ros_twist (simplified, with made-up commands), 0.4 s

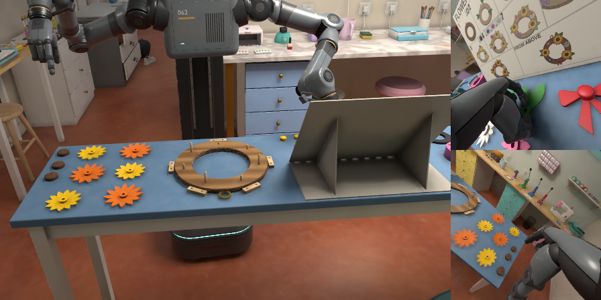R 360 -488 281, 0 0 -100, 100 0 0, 71, tips 17 -13 122, 29 105 124, 6 44 75, -13 40 67. L 529 394 2, 1 0 -100, -85 -52 -1, 8, tips 17 -29 108, 25 -62 109, 6 -44 75, -13 -40 67. Base. Camera 1541 -133 603, -86 13 -49, 16 99 -2

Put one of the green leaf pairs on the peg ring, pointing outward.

right_twist: {linear: {x: 0.000, y: 0.000, z: 0.000}, angular: {x: 0.00, y: 0.00, z: 0.00}}
right_gripper: {position: 0.071}
right_thumb: {thumb_x: 0.000, thumb_y: 0.000, thumb_z: 0.000}
right_index: {index_x: 0.000, index_y: 0.000, index_z: 0.000}
right_middle: {middle_x: 0.000, middle_y: 0.000, middle_z: 0.000}
right_ring: {ring_x: 0.000, ring_y: 0.000, ring_z: 0.000}
left_twist: {linear: {x: 0.000, y: 0.000, z: 0.000}, angular: {x: 0.00, y: 0.00, z: 0.00}}
left_gripper: {position: 0.000}
left_thumb: {thumb_x: 0.002, thumb_y: -0.025, thumb_z: -0.007}
left_index: {index_x: -0.001, index_y: 0.010, index_z: -0.008}
left_middle: {middle_x: 0.000, middle_y: 0.000, middle_z: -0.007}
left_ring: {ring_x: 0.000, ring_y: 0.000, ring_z: -0.009}
cmd_vel: {linear: {x: 0.000, y: 0.000}, angular: {z: 0.000}}
